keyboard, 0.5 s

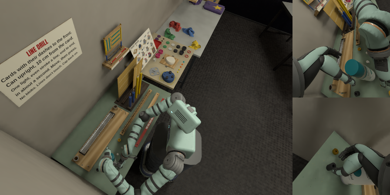R -62 1420 248, 0 100 0, -62 0 -78, 36, tips 13 15 104, 17 64 105, 3 64 105. L -143 1231 281, 1 100 0, 20 0 -98, 81, tips 13 8 104, 18 -87 105, 4 -87 106. Base. Camera 1481, 8 84 54, 100 -10 0

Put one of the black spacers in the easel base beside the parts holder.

R> d1 f33 w1
